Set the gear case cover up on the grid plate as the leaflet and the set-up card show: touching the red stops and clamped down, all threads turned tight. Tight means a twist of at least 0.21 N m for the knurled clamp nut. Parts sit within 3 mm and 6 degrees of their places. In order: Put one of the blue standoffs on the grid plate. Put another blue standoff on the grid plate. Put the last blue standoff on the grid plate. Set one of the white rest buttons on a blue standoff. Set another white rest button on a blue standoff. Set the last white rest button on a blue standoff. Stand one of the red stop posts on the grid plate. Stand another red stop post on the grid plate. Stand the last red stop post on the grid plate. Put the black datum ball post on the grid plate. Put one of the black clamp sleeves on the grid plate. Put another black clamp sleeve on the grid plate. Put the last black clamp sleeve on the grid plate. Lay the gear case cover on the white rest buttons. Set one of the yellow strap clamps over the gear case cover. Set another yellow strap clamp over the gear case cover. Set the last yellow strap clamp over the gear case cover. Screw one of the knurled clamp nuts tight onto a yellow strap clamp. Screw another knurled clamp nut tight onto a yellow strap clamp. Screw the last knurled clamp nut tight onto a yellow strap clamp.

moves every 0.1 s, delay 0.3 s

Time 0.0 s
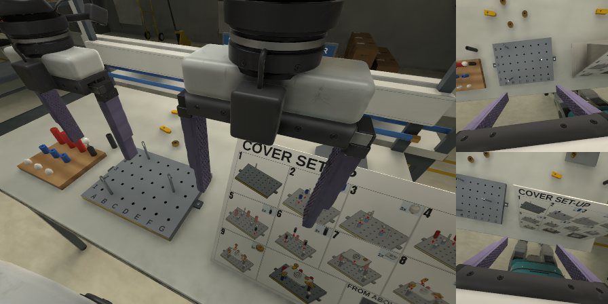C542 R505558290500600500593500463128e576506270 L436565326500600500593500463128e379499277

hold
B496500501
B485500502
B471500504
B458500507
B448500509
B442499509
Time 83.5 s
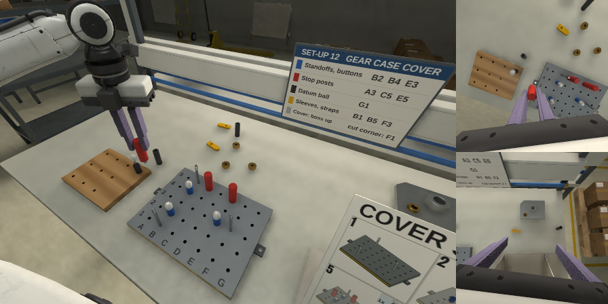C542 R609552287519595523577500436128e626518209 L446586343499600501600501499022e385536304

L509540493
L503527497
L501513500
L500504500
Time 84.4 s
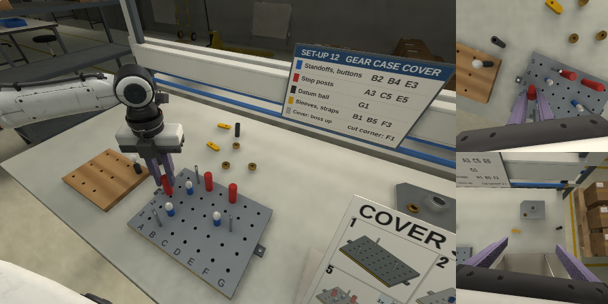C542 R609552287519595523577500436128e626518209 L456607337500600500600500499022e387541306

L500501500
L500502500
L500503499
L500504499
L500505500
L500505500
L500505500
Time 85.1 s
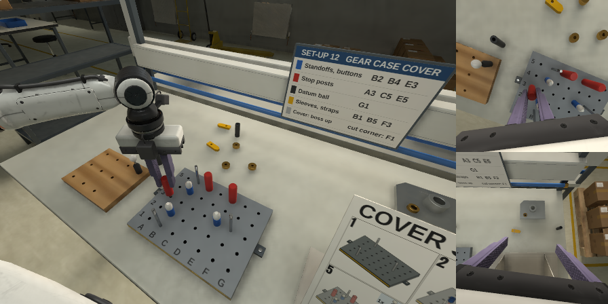C542 R609552287519595523577500436128e626518209 L456608337500600500600500499022e387542306

L500505500
L500504500
L500504500
L500504500500500500510
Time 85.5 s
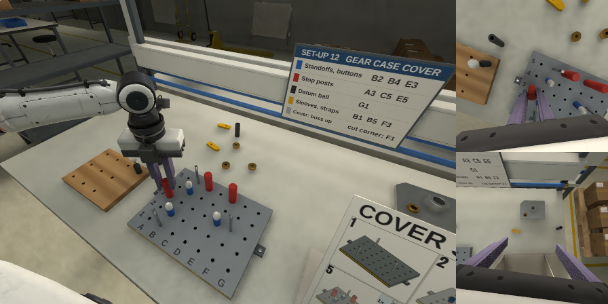C542 R609552287519595523577500436128e626518209 L456611337500600500600500499022e387542306

L500502500500500500508
hold
hold
hold
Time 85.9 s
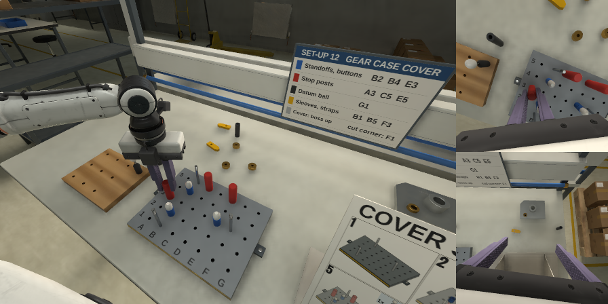C542 R609552287519595523577500436128e626518209 L456612337500600500600500499022e387543306

hold
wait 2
L500490500
L499479501
L497467503500501500500
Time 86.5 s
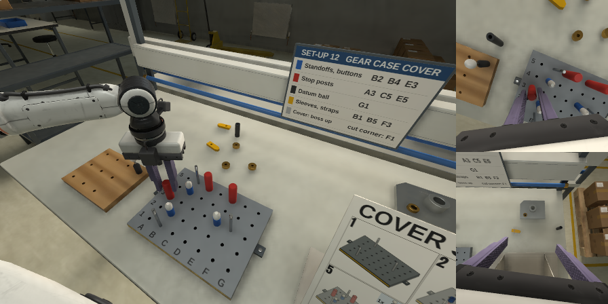C542 R609552287519595523577500436128e626518209 L456612337500600500600500499030e387543306

L491461507500502500509
L479465516500503500500
L468474525500505500500
L461482530500506500500
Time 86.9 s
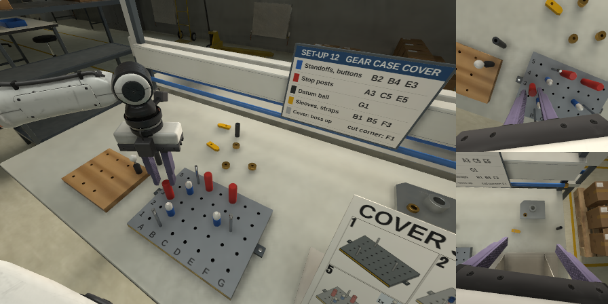C542 R609552287519595523577500436128e626518209 L455604337500600500600500498030e387541306

L458486533500507501500
L459493532500507501500e496497495
L463501529500506501500e496496495
L472517522501504501500e497502497
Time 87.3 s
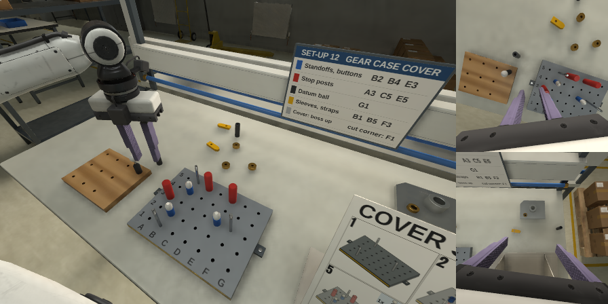C542 R609552287519595523577500436128e626518209 L440590349501600500599499490039e383538302

L482530514501503501500
L492531507
L498522502
L500512500
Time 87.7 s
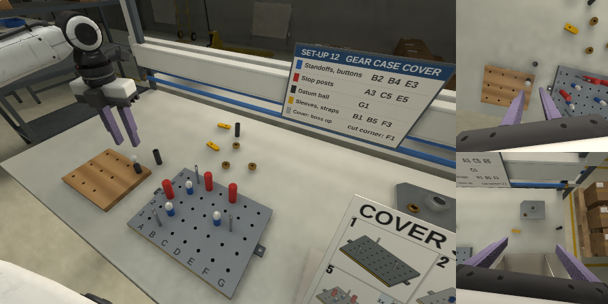C542 R609552287519595523577500436128e626518209 L427592359500600499598499482039e382537301

hold
hold
hold
hold
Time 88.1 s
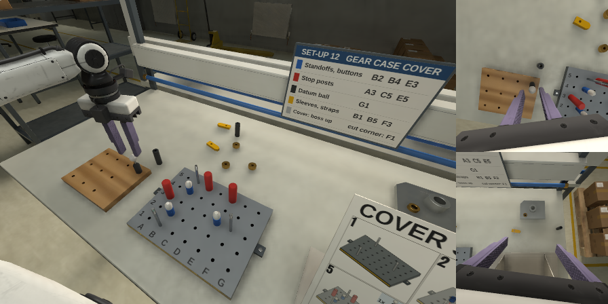C542 R609552287519595523577500436128e626518209 L425602361500600500598500481039e381540300

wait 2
L500508500
L500516500
L500523500
L501526500
L501525500
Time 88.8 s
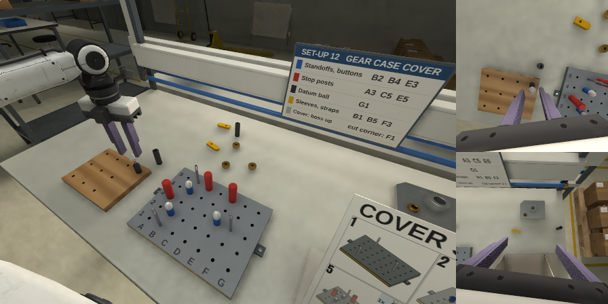C542 R609552287519595523577500436128e626518209 L425604361500600500598500481039e381540300

L501522501
L500517501
L500511500
L500505500
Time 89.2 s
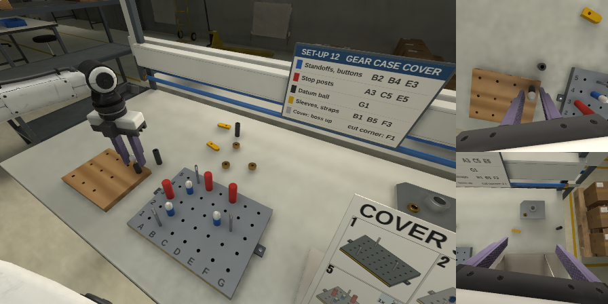C542 R609552287519595523577500436128e626518209 L425614361500600500598500481039e381542300

hold
hold
L499500500500500500461
hold
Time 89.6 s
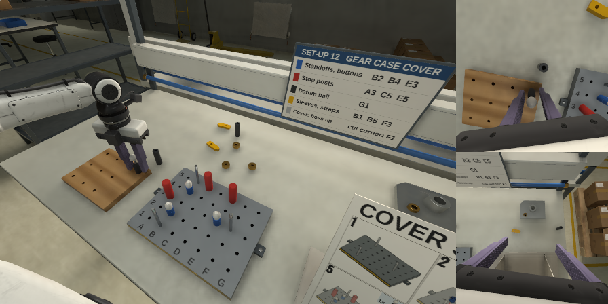C542 R609552287519595523577500436128e626518209 L425619361500600500598500481039e382544301

hold
hold
hold
hold
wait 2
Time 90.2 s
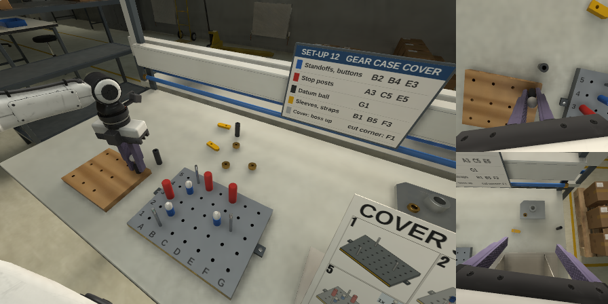C542 R609552287519595523577500436128e626518209 L425619361500600500598500481020e382544301

L500489500
L501475499
L504459496
L510449490e498487499
L521454479e501488500
L532466468e502491501
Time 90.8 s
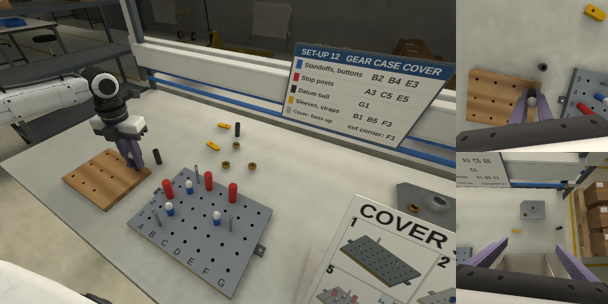C542 R609552287519595523577500436128e626518209 L425612361500600500598500481020e381542300

L540483461
L543495457
L545501455499500499500
L545503455
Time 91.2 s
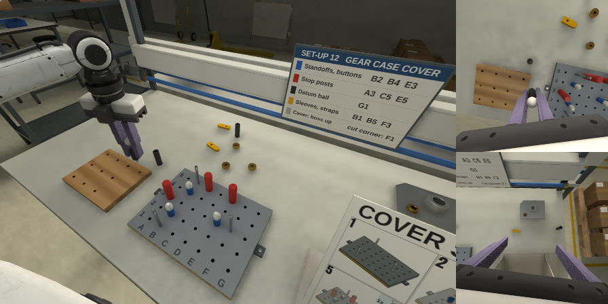C542 R609553287519595523577500436128e626518209 L436594350499600501598501481020e381538300

L545504455
L545503455e525495521
L546503455
L546503455
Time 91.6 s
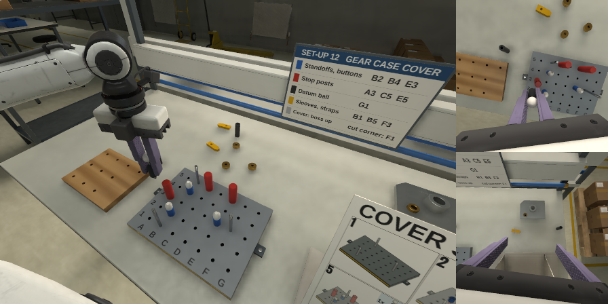C542 R609552287519595523577500436128e626518209 L455594331499600501598501481020e387538306

L546504455
L545504455
L544506455e558496522
L542512457
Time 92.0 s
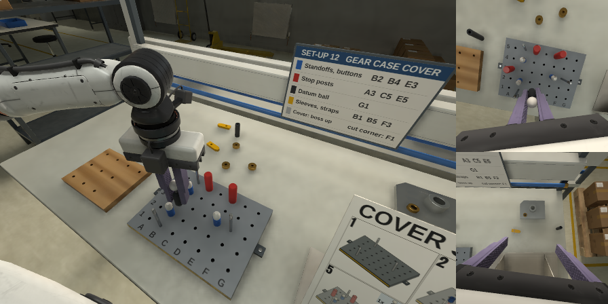C542 R609552287519595523577500436128e626518209 L475596312499600501598501481020e403536317

L533525467
L523537478
L512536489
L504527496
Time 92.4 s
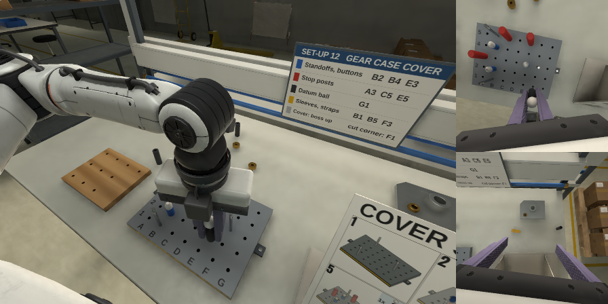C542 R609552287519595523577500436128e626518209 L491598295499600501598501481020e423535324

L501515499
hold
hold
hold
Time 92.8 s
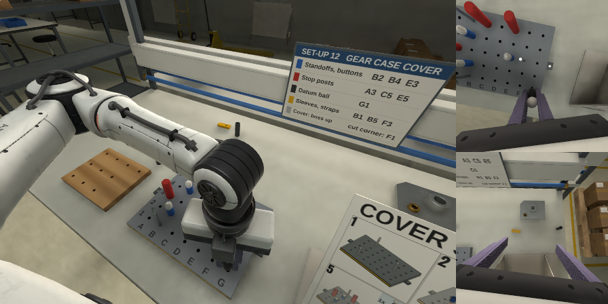C542 R609552287519595523577500436128e626518209 L497612289500600500598500481020e432543326

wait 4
L500502500
L499504500
L499505500
L500504500
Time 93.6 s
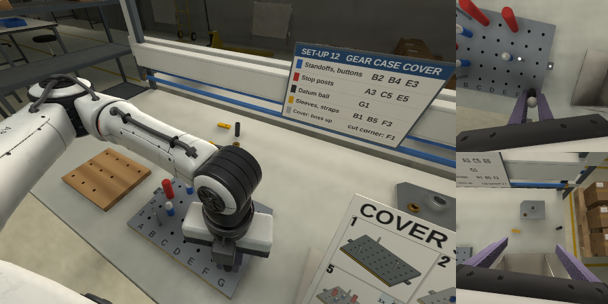C542 R609552287519595523577500436128e626518209 L497614289500600500598500481020e432544326

L501504500
L500505500
L500505500
L500505500
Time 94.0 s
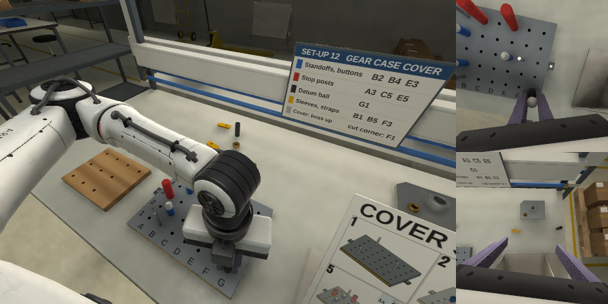C542 R609552287519595523577500436128e626518209 L497616289500600500598500481020e432545326

L500505500
L500504500500500500510
L500502500500500500509
hold
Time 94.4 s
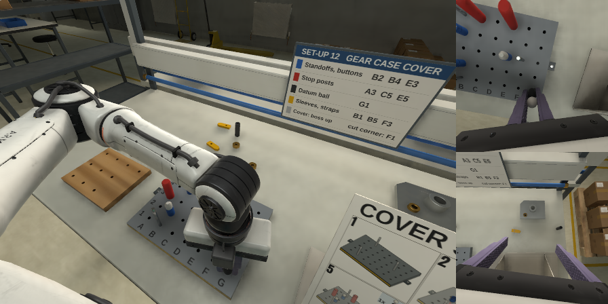C542 R609552287519595523577500436128e626518209 L497618289500600500598500481020e432547326

hold
hold
hold
hold
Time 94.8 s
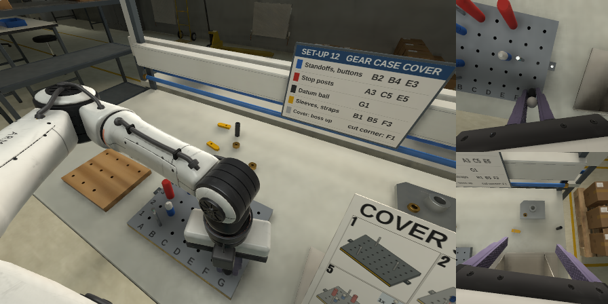C542 R609552287519595523577500436128e626518209 L497618289500600500598500481029e432547326

hold
L500488500
L500475500
L500462500e501475501
L500455503500500500508
L501463513501500500500
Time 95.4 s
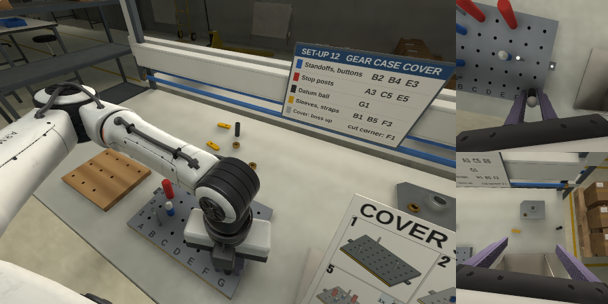C542 R609552287519595523577500436128e626518209 L497616289500600500598500481029e432546326

L502478526503501500500
L503492542505502499500
L504500556506502499500
L504503562507502499500
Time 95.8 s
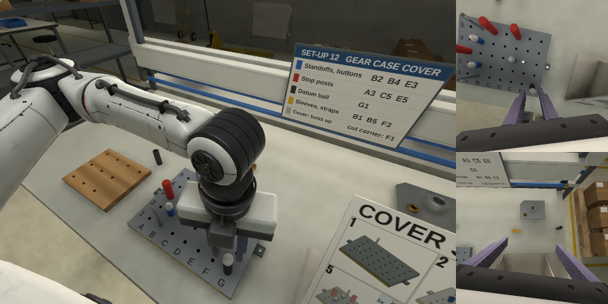C542 R609552287519595523577500436128e626518209 L498599293501600502598500481037e430535326

L505503564507502499500
L505503564508503498500e492499498
L505504564508503498500
L505503565508502498500
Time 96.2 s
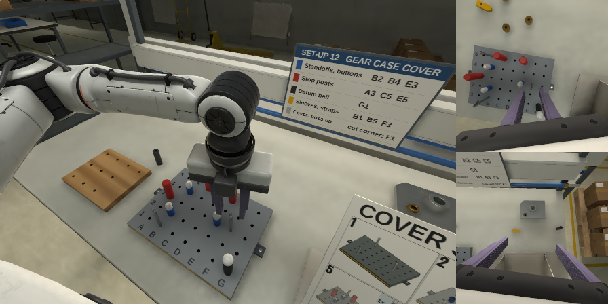C542 R609552287519595523577500436128e626518209 L499598313502600509598500478037e425536325

L505503564508502498500
L506503564508503497500e504501501
L506503564508503497500
L506502565509503498500
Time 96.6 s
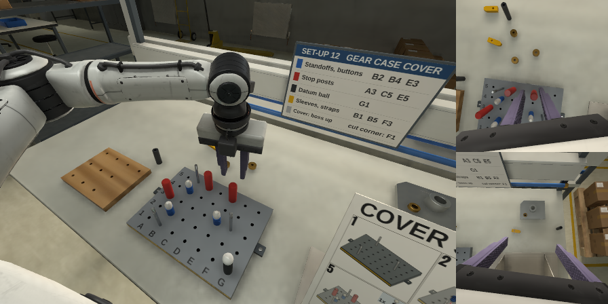C542 R609551287519595523577500436128e626518209 L501599345505598520597500474037e423536325

L506503564509502498500
L506503564508502497500
L506503564508503497500e520505502
L506502564509503497500e525503502
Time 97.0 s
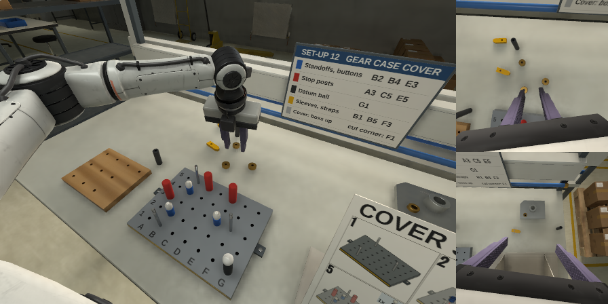C542 R609552287519595523577500436128e626518209 L504601373509595530595500470037e428539326

L506502562509502497500
L506505552507502498500
L505509540506502498500
L503516523
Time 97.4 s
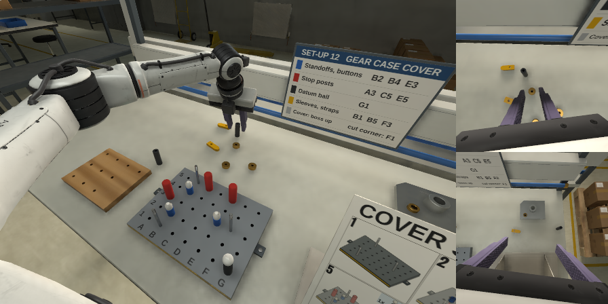C542 R609552287519595523577500436128e626518209 L506602401514591539594500466037e440541326

L502519509
L502513502
hold
hold
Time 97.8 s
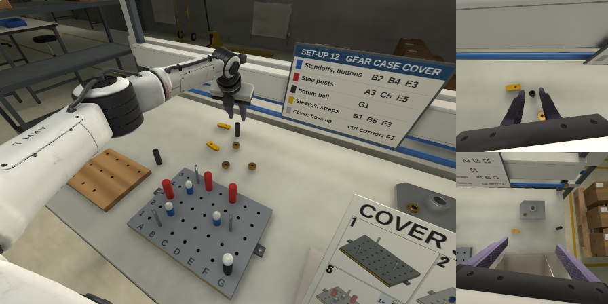C542 R609552287519595523577500436128e626518209 L507607415517588544593500464037e450545325

hold
hold
hold
hold
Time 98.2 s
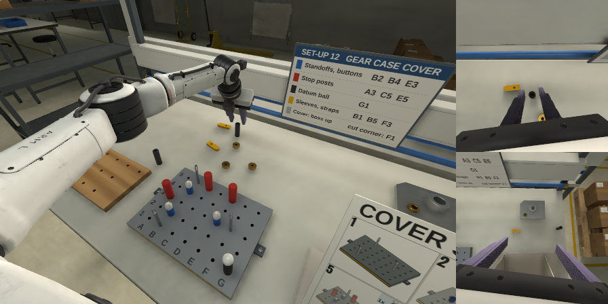C542 R609552287519595523577500436128e626518209 L507609415517588545593500464037e450546325

L500509500
L500517500
L500518500
L500512501
L500507500
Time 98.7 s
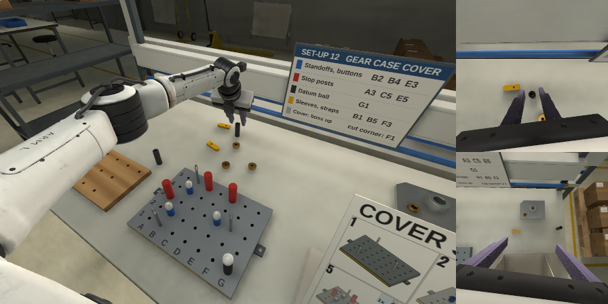C542 R609552287519595523577500436128e626518209 L507613415517588545593500464037e451548325

hold
hold
L500499500500500500463
hold
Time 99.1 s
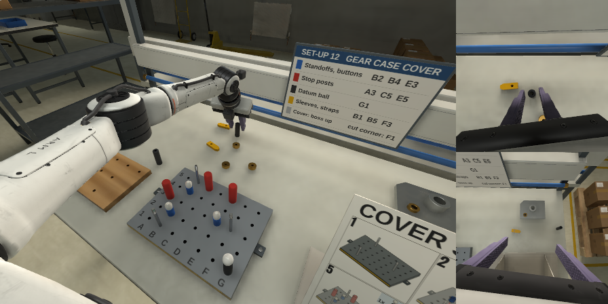C542 R609552287519595523577500436128e626518209 L507616415517588545593500464037e451550325

hold
hold
hold
hold
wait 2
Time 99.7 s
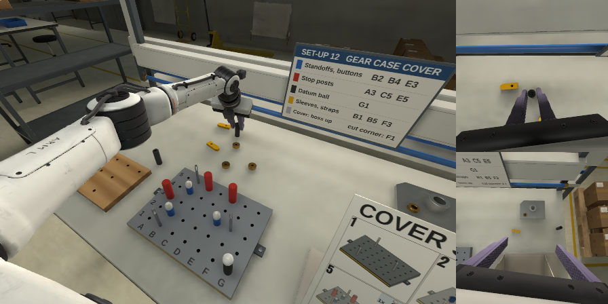C542 R609552287519595523577500436128e626518209 L507616415517588545593500464019e451550325

L500489499
L499478497500502500500
L495475488500509500500e471486505
L490479479500517500500
L486483471499523500500
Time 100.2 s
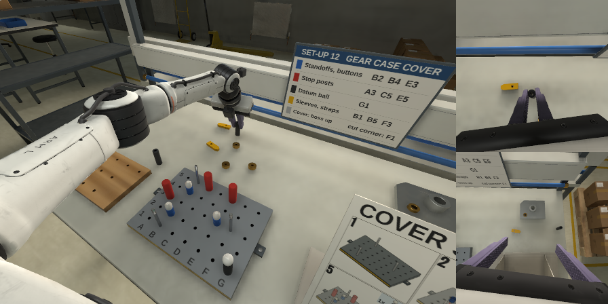C542 R609552287519595523577500436128e626518209 L507611415518588545593500463019e449547325

L485485465499526500500
L485486463499528500500
L484487463499528500500
L484487463499528500500
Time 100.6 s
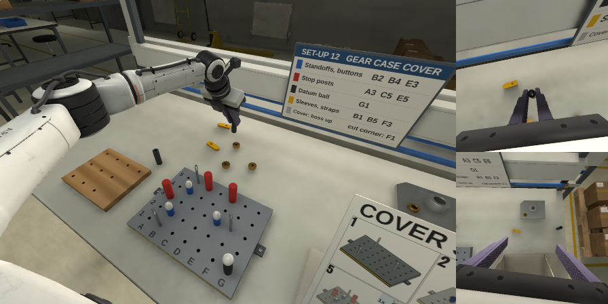C542 R609552287519595523577500436128e626518209 L502603403530588538577501436019e427544325

L484488463499528500500e470498490
L484488463499528500500e474496490
L483487463499528500500e477497490
L483486462499528500500e481499491
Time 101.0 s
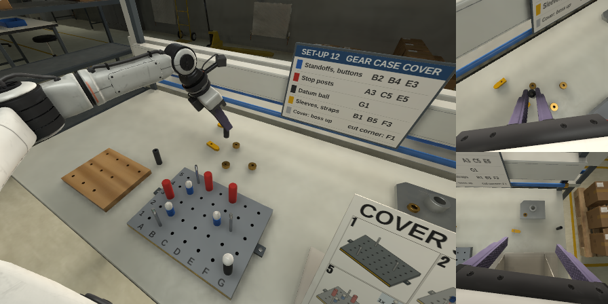C542 R609552287519595523577500436128e626518209 L495598387543588522545501411019e411544321

L482486462499528500500e484498492
L482487462500528500500e485497492
L482488462500528500500e487496493
L481487463499528500500
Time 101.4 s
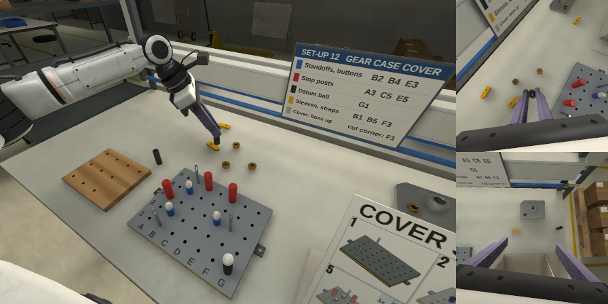C542 R609552287519595523577500436128e626518209 L488592373548588505510501400019e404543318

L481487464499528500500
L484492470499523500500
L488500478499517500500
L493510487499510500500
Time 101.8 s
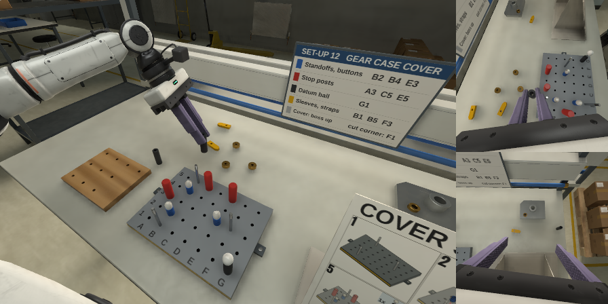C542 R609552287519595523577500436128e626518209 L480586356546588486469501405019e398541314

L498516495
L500512499
L500505500
hold
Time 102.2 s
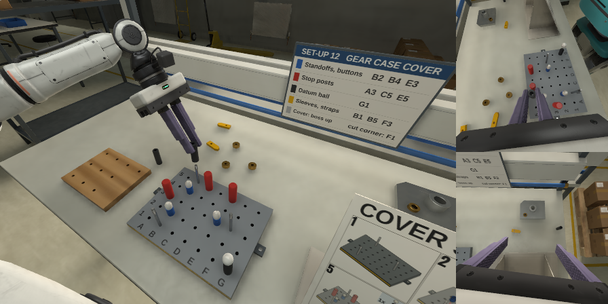C542 R609552287519595523577500436128e626518209 L476588348542588476449500414019e395542313

hold
hold
hold
L500499500
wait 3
L500501500
L500502501
